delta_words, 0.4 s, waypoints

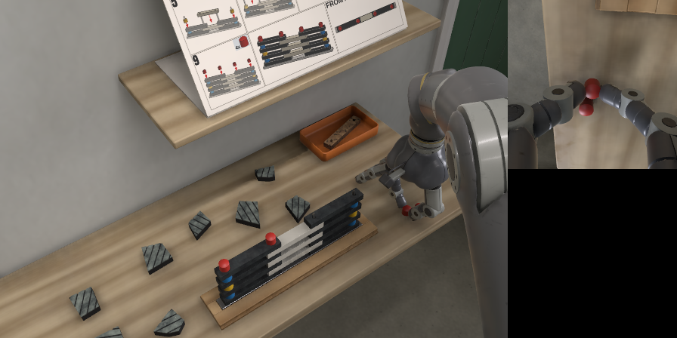R 267 814 670, -1 100 1, -55 -2 84, 13, tips 0 -19 175, 30 111 168, 0 17 178, -30 110 167. Base. Camera 847, -4 72 70, 100 6 0

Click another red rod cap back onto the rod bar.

R left 14 up 79 near 6 tipaway 0 close 13t500504499i500492505m500494498r500490506 B500500500
